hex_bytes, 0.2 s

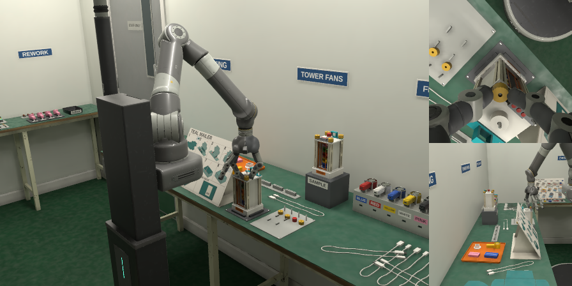R 106 684 1681, 0 100 1, -99 0 15, 16, tips 0 -21 176, 30 104 172, 0 19 177, -30 101 173. Base. Camera 881, -1 31 95, 100 4 0

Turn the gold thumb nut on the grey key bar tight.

7FB809809800800800FCE8007EE8098007FD80280081080D800800800800800800
